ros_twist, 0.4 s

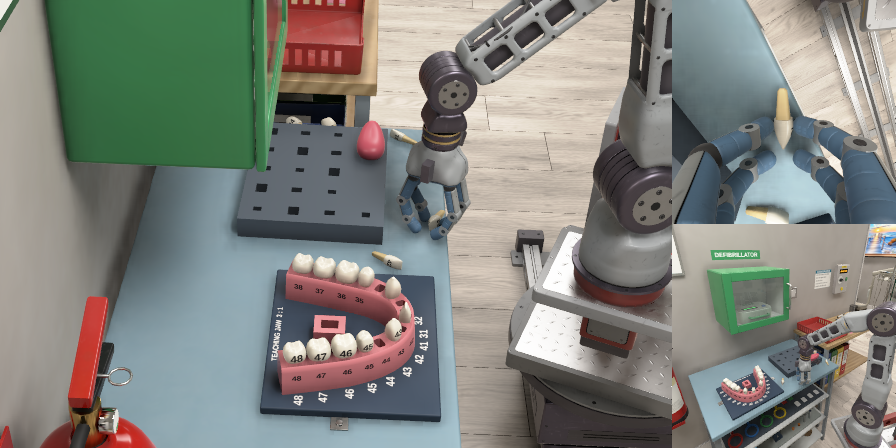R 532 -288 16, 6 0 -100, 6 100 0, 17, tips 19 -16 147, 18 17 147, -18 16 147, -18 -16 146. Base. Camera 1925 143 1100, -73 -32 -60, -41 91 3

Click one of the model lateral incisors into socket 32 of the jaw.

twist: {linear: {x: 0.000, y: 0.000, z: -0.002}, angular: {x: 0.00, y: 0.00, z: 0.00}}
gripper: {position: 0.000}
thumb: {thumb_x: 0.000, thumb_y: 0.008, thumb_z: -0.002}
index: {index_x: 0.000, index_y: -0.012, index_z: -0.003}
middle: {middle_x: 0.000, middle_y: -0.013, middle_z: -0.005}
ring: {ring_x: 0.000, ring_y: -0.001, ring_z: -0.002}
cmd_vel: {linear: {x: 0.000, y: 0.000}, angular: {z: 0.000}}
